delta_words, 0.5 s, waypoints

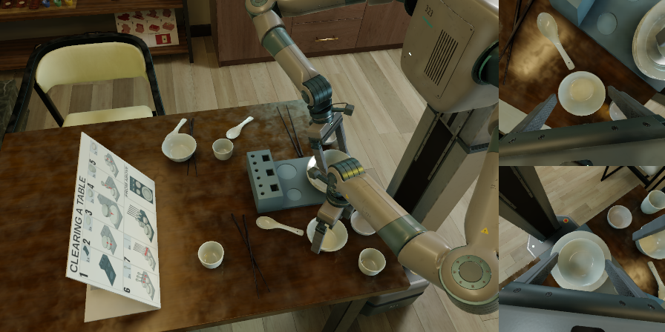R 287 956 809, 33 91 -23, -58 0 -82, 115. L 240 983 572, 0 100 0, 58 0 82, 128. Base. Camera 1039, 1 77 64, 100 -2 0

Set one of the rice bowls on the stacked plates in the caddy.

R down 3 tipaway 0 open 12 L down 3 near 1 tipaway 0 close 32 B500500500
